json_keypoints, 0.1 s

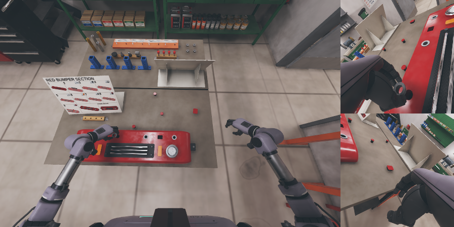R 391 -391 142, 3 1 -100, 82 57 3, 40, tips 15 19 124, 23 74 126, 5 75 125, -11 40 66, -27 38 59. L 362 370 107, 2 -2 -100, -75 66 -3, 28, tips 15 -24 125, 22 -67 126, 5 -67 126, -11 -41 63, -27 -38 57. Base. Head 0 69. Camera 216 0 875, 36 0 -93, 0 -100 0
{"right": {"points": [387.5, -392.0, 261.6, 365.8, -408.0, 140.8, 415.3, -373.6, 142.4], "thumb": [14.7, 19.3, 124.3], "index": [22.9, 74.4, 125.9], "middle": [5.0, 74.7, 125.3], "ring": [-11.3, 40.1, 65.9], "little": [-27.0, 37.6, 59.5]}, "left": {"points": [359.0, 372.2, 227.3, 343.6, 386.2, 106.7, 379.6, 354.6, 108.0], "thumb": [14.8, -24.0, 124.5], "index": [22.2, -66.9, 125.6], "middle": [5.0, -66.9, 125.6], "ring": [-11.4, -40.9, 62.9], "little": [-27.1, -37.6, 57.3]}, "base": [0.0, 0.0, 0.000], "head": [-0.001, 1.201]}

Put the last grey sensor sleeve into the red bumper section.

{"right": {"points": [387.3, -391.8, 261.6, 365.7, -407.9, 140.9, 415.0, -373.6, 142.4], "thumb": [14.6, 19.0, 124.2], "index": [23.4, 74.4, 125.9], "middle": [5.0, 75.0, 125.3], "ring": [-11.4, 40.1, 65.6], "little": [-27.1, 37.6, 59.6]}, "left": {"points": [359.9, 373.1, 226.3, 349.0, 381.1, 105.9, 373.8, 359.4, 106.8], "thumb": [15.0, -27.1, 124.1], "index": [22.4, -65.3, 124.9], "middle": [5.0, -65.7, 125.2], "ring": [-11.3, -40.9, 62.8], "little": [-27.1, -37.7, 57.2]}, "base": [0.0, 0.1, 0.000]}
